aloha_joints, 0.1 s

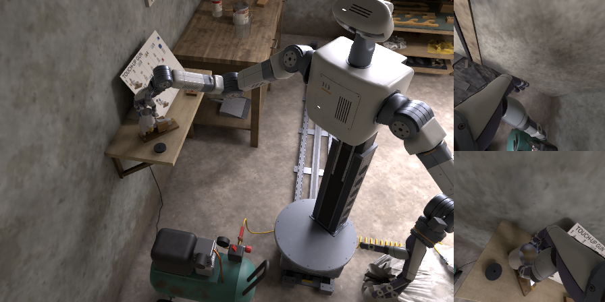R joints 25 47 11 85 14 -91 39, 528 -636 206, 0 0 -100, 51 -86 0, 30, tips 16 15 124, 16 77 126, 6 45 63, -10 42 56, -22 42 51. L joints -4 55 33 125 -118 82 -73, 492 411 352, 61 -64 -47, -45 -76 46, 96, tips 15 12 123, 21 -106 124, 4 -106 125, -13 -107 122, -28 -104 102. Torso joints 813. Base. Camera 984 483 1215, -42 -53 -74, -76 65 -3
[-0.065, 0.967, 0.571, 2.190, -2.061, 1.427, -1.278, 1.00, 0.015, 0.012, 0.123, 0.021, -0.106, 0.124, 0.004, -0.106, 0.125, -0.013, -0.107, 0.122, -0.028, -0.104, 0.102, 0.429, 0.812, 0.200, 1.478, 0.249, -1.585, 0.686, 0.32, 0.016, 0.015, 0.124, 0.016, 0.077, 0.126, 0.006, 0.045, 0.063, -0.010, 0.042, 0.056, -0.022, 0.042, 0.051, 0.813, 0.000, 0.000, 0.000]

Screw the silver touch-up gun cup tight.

[-0.064, 0.967, 0.571, 2.191, -2.061, 1.428, -1.277, 1.00, 0.015, 0.012, 0.123, 0.021, -0.106, 0.124, 0.004, -0.106, 0.125, -0.013, -0.107, 0.122, -0.028, -0.104, 0.102, 0.618, 0.719, 0.089, 1.340, -0.068, -1.814, 1.085, 0.17, 0.017, 0.023, 0.123, 0.016, 0.069, 0.125, 0.006, 0.044, 0.063, -0.011, 0.042, 0.056, -0.021, 0.042, 0.051, 0.813, 0.000, 0.000, 0.000]
